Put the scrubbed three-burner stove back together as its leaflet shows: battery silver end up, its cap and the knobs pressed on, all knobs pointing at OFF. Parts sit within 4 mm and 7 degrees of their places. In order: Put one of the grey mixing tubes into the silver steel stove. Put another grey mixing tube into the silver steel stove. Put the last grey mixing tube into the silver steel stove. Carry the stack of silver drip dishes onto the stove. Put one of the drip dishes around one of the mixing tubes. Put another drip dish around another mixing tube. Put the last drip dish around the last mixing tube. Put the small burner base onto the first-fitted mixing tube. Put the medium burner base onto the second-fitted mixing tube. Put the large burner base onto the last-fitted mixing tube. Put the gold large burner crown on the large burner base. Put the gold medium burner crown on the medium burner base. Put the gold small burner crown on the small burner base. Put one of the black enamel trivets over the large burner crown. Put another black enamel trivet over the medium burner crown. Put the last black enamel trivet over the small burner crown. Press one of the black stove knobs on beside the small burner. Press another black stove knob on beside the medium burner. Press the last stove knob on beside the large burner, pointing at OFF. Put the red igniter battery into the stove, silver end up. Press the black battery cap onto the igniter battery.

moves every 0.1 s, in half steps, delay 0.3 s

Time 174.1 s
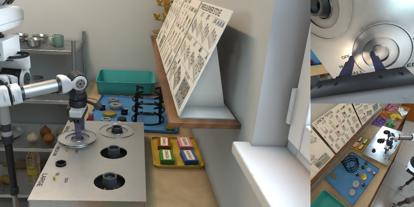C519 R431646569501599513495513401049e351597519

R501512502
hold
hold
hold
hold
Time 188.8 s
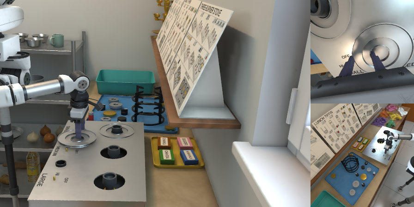C519 R431646569497599514495514401049e353597519

R498512501505500503500
hold
hold
hold
hold
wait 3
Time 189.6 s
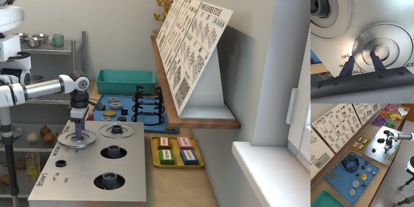C519 R431646569497599514495514401049e353597519

hold
hold
hold
hold
hold
hold
hold
hold
hold
hold
hold
hold
R498512501505500505500
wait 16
R497518503507500504500
R497524503
R497530503509500504500
R497536503
R497540505511500505500
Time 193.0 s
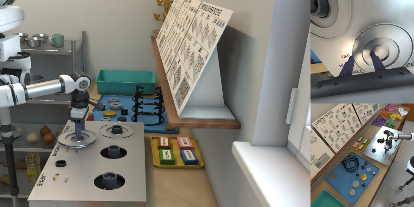C519 R431646569496599514495514401049e353597519

R497542505
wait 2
R497536503
R497528503509500506500
R497520503507500506500
R497514503
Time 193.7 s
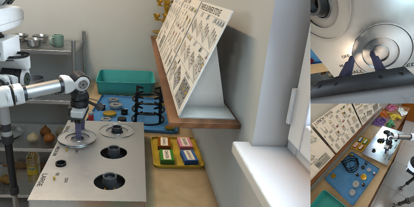C519 R431646569496599514495514401049e354597519

R497514503505500503500
hold
hold
hold
hold
hold
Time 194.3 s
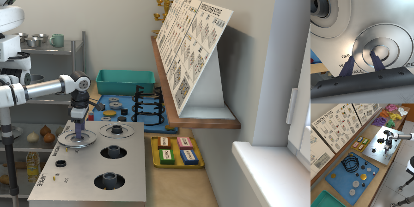C519 R431646569495599514495514401049e354597519

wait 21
R497512503505500505500
hold
hold
hold
hold
hold
hold
hold
hold
hold
R497518503507500504500
R497524503
R497530503509500504500
R497536505
R497540505511500505500
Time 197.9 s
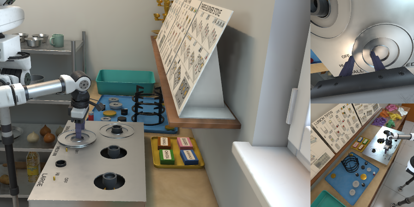C519 R431646569495599514496514401049e354597519

R497542505
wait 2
R497536505
R497528503509500506500
R497520503507500504500
R497514503
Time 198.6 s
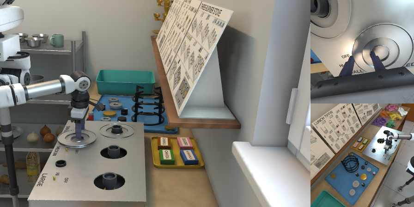C519 R431646569495599514496514401049e354597519

hold
R497512503505500503500
hold
hold
hold
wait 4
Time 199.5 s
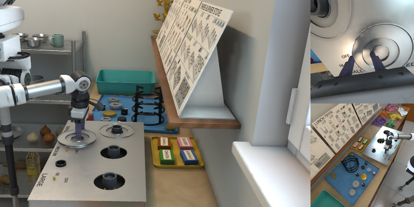C519 R431646569495599514496514401049e354597519

hold
hold
hold
hold
hold
hold
hold
hold
R497512503507500506500
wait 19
R497518503
R497524503509502504500
R497530503
R497536505
R497540505511502505500
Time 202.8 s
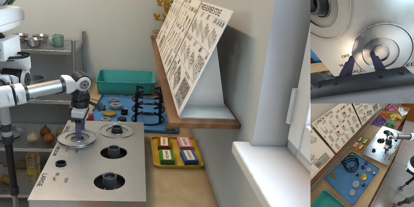C519 R431646569494599514496514401049e354597519

R497542505
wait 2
R497536505
R497528503509500506500
R497520503507500506500
R497514503
hold
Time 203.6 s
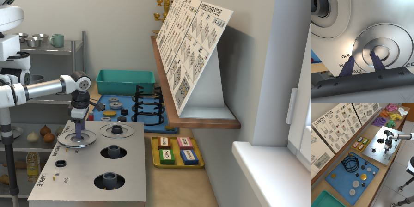C519 R431646569494599514496514401049e354597519

R497512503
hold
hold
hold
hold
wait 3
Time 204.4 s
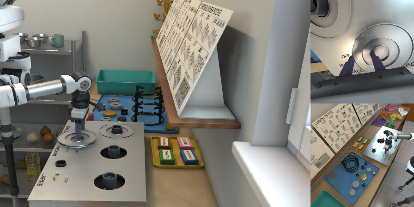C519 R431646569493599514496514401049e355597519

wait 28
R497518503507502506500
R497524503509502506500
R497530503
R497536505
R497540505511502505500
R497542505
hold
hold
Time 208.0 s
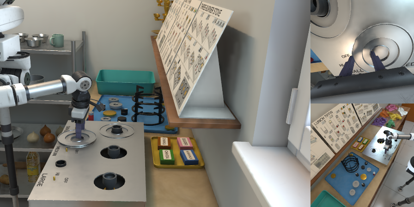C519 R431646569493599514496514401049e355597519

R497536505
R497528503509500506500
R497520503507500506500
R497514503
hold
R497512503
hold
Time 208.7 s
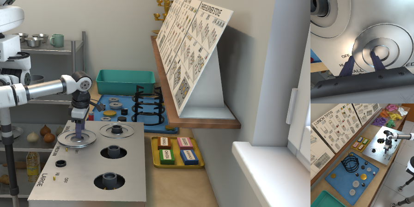C519 R431646569493599515496514401049e355597519

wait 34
R497518503507502506500
R497524503509502506500
R497530505
R495536505511502505500
R495540505
R495542505
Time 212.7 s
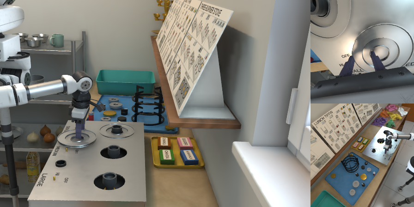C519 R430646569492599515496514401049e355597519

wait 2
R495536505
R497528505509500506500
R497520503507500506500
R497514503
hold
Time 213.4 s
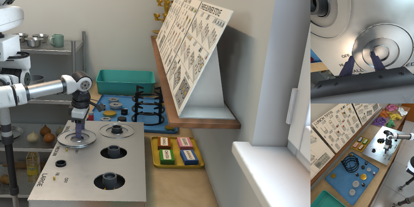C519 R431646569492599515496515401049e355597519

hold
R497512503
hold
hold
hold
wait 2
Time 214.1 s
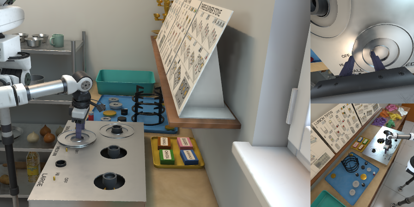C519 R430646569491599515496515401049e355597519

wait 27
R497512503505502505500
hold
hold
R495518503507500504500
R495524503
R495530505509500504500
R495536505
R495540505511502505500
R495542505
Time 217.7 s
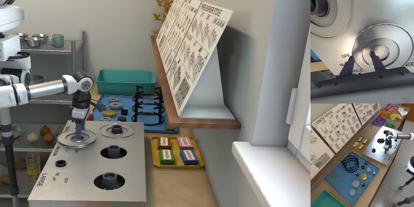C519 R430646569491598515496515401049e356597519

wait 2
R495536505
R495528503509500506500
R495520503507500506500
R495514503
hold
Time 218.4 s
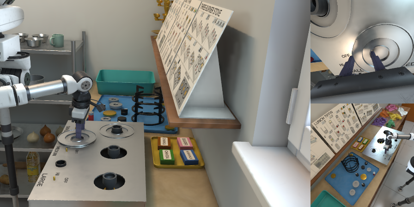C519 R430646569491598515496515401049e356597519

R497512503
hold
hold
hold
hold
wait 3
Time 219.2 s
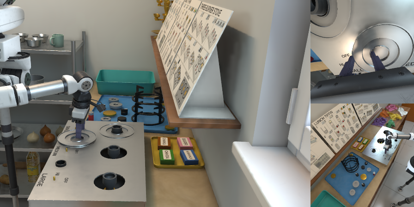C519 R430646569490598515496515401049e356597519

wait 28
R495518503507502506500
R495524503509502506500
R495530505
R495536505511502507500
R495540505
R495542505
hold
hold
R495536505
